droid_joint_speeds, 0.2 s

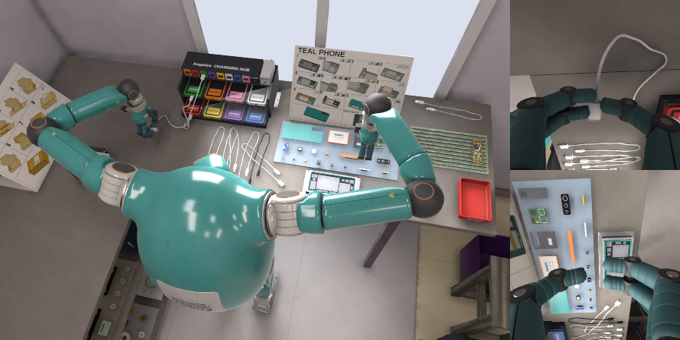R joints 48 100 -40 113 -79 85 29, 359 -427 194, -1 0 -100, -100 -1 1, 18, tips 0 -18 129, 12 17 130, -12 17 131. L joints 54 87 -55 113 -89 79 33, 375 369 99, -4 -4 -100, 99 -11 -3, 7, tips 0 14 129, 12 -7 130, -12 -13 130. Torso joints 485. Base. Camera -354 -322 1348, 44 18 -88, 21 -97 -9

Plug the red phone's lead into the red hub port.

[-0.01, -0.03, -0.02, -0.01, -0.02, 0.01, 0.00, 0.85, 0.000, 0.000, 0.000, 0.000, 0.000, 0.000, 0.000, 0.000, 0.000, 0.51, -0.33, -0.13, -0.45, 0.17, 0.37, 1.31, 1.00, 0.000, 0.000, 0.000, 0.000, 0.000, 0.000, 0.000, 0.000, 0.000, 0.006, 0.000, 0.000, 0.00]
